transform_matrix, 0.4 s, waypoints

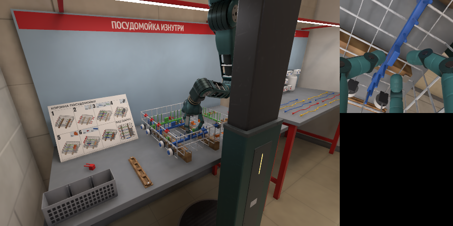R 132 122 134, 4 0 -100, -100 1 -4, 34, tips 0 -26 153, 21 12 152, -22 12 152. Base. Camera -478 595 505, 81 -47 -34, -51 -86 -4
matrix: -0.010 -0.999 0.039 0.132 -1.000 0.010 -0.001 0.122 0.001 -0.039 -0.999 0.134; gripper: 0.034; thumb: 0.000 -0.026 0.153; index: 0.021 0.012 0.152; middle: -0.022 0.012 0.152
base: 0.000 0.000 0.000

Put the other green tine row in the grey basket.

matrix: -0.417 -0.908 -0.019 0.212 -0.906 0.418 -0.071 0.068 0.072 -0.013 -0.997 0.185; gripper: 0.032; thumb: 0.000 -0.025 0.153; index: 0.021 0.012 0.153; middle: -0.021 0.012 0.152
